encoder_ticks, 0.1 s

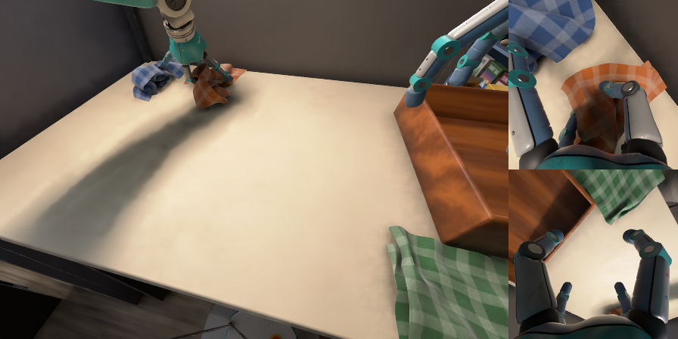R joints 65 45 -58 119 81 -100 -6, 369 -149 167, -1 0 -100, 0 100 0, 104, tips 0 -59 123, 59 0 123, 0 59 123, -59 0 123. L joints 61 36 -66 53 -125 57 37, 660 308 21, 42 10 -90, 91 0 42, 26, tips 0 20 123, 96 0 108, 0 -19 123, -93 0 112. Torso joints 526. Base. Head 14 49. Camera 152 19 267, 64 16 -75, 25 -97 0
2786,2555,1388,3402,2967,905,1974,104,0,-59,123,59,0,123,0,59,123,-59,0,123,2744,2454,1299,2652,628,2700,2469,26,0,20,123,96,0,108,0,-19,123,-93,0,112,526,0,0,2048,2210,2603

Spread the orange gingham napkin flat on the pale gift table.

2786,2555,1388,3402,2967,905,1974,104,0,-59,123,58,0,124,0,59,123,-59,0,122,2741,2458,1298,2663,623,2702,2476,17,0,16,124,96,0,109,0,-13,123,-97,0,108,526,0,0,2048,2210,2603
